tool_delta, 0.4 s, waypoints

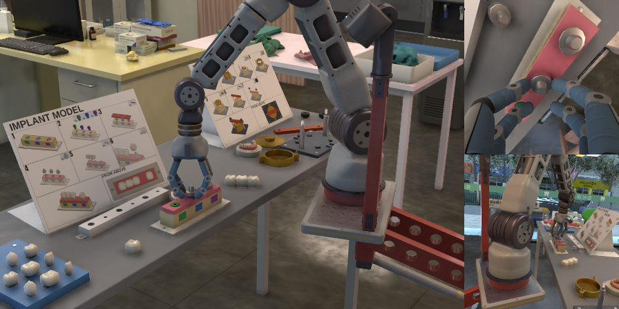R -106 748 1616, 0 99 -14, 100 -1 -6, 26, tips 18 -21 147, 18 21 147, -18 19 146, -18 -19 146. Base. Camera 826, 0 37 93, 100 0 0

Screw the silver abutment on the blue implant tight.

R502493501507500548483t500515494i500479491m500479491r500521491 B500500500
